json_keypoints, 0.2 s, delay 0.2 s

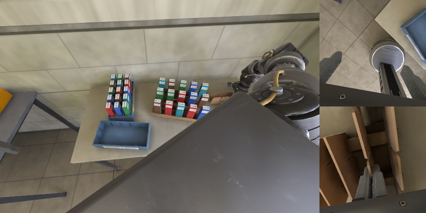R 247 -793 886, -1 0 -100, 87 -49 -1, 3. L 430 330 1237, 0 0 -100, 0 -100 0, 110. Base. Head -35 57. Camera 107 -40 1618, 44 -31 -84, -57 -82 0
{"right": {"points": [248.0, -793.2, 1006.1, 237.3, -787.1, 886.2, 257.0, -798.3, 886.1]}, "left": {"points": [430.3, 329.6, 1357.4, 430.3, 264.6, 1237.4, 430.2, 394.6, 1237.4]}, "base": [0.0, 0.0, 0.000], "head": [-0.605, 1.001]}

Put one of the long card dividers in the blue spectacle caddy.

{"right": {"points": [248.3, -793.1, 1043.8, 238.7, -787.7, 923.9, 256.1, -797.6, 923.7]}, "left": {"points": [430.3, 329.8, 1357.4, 430.3, 264.7, 1237.4, 430.3, 394.7, 1237.3]}}
